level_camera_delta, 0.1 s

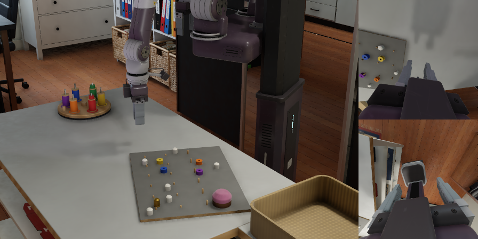R 25 571 2294, 0 100 0, 50 0 86, 94. L -135 685 1610, -1 100 1, -19 -1 98, 34. Base. Camera 789, 0 39 92, 100 1 0

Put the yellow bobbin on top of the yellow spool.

R500500500500500500500 L526505452499498500500 B500500500
